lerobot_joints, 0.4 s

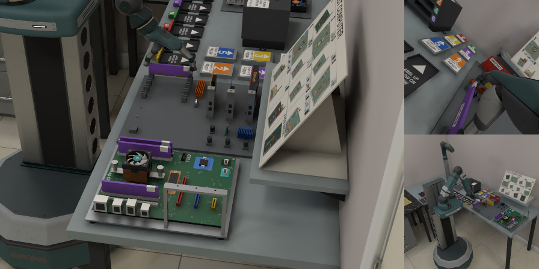R joints -88 35 132 -24 -2, 61 457 49, 2 0 -100, 1 100 0, 96, tips 15 -25 116, 22 121 115, 4 111 120. Torso joints 624. Base. Camera 1662 825 1040, -79 -13 -60, -18 98 2
{"j1.pos": -88.1, "j2.pos": 35.3, "j3.pos": 131.6, "j4.pos": -24.0, "j5.pos": -1.6, "grip.pos": 100, "thumb_x.pos": 15.3, "thumb_y.pos": -24.5, "thumb_z.pos": 116.1, "index_x.pos": 21.5, "index_y.pos": 120.5, "index_z.pos": 115.1, "middle_x.pos": 4.3, "middle_y.pos": 111.1, "middle_z.pos": 119.8, "t1.pos": 624.0, "forward.pos": 0.0, "left.pos": 0.0, "turn_left.pos": 0.0}

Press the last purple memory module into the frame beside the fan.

{"j1.pos": -88.6, "j2.pos": 26.4, "j3.pos": 129.9, "j4.pos": -13.4, "j5.pos": -0.4, "grip.pos": 100, "thumb_x.pos": 15.2, "thumb_y.pos": -16.1, "thumb_z.pos": 119.6, "index_x.pos": 20.5, "index_y.pos": 104.7, "index_z.pos": 121.2, "middle_x.pos": 4.2, "middle_y.pos": 110.6, "middle_z.pos": 119.9, "t1.pos": 624.0, "forward.pos": -0.2, "left.pos": 0.0, "turn_left.pos": 0.0}
